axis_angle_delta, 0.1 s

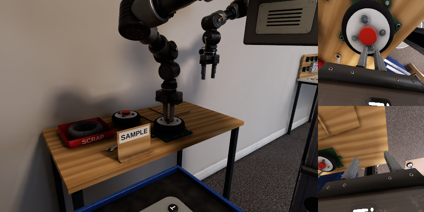R 440 -300 1066, 0 0 -100, -26 -96 0, 70. L 445 72 929, 0 0 -100, -99 -10 0, 19. Base. Camera -46 770 1255, 59 -75 -30, -79 -62 1

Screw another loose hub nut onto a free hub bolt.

right position: 0.0 0.0 0.0
left position: -1.4 -1.6 1.0; rotation: 0.00 0.00 -1.00 13.5; gripper: 2.3
base: 0.0 0.0 0.0
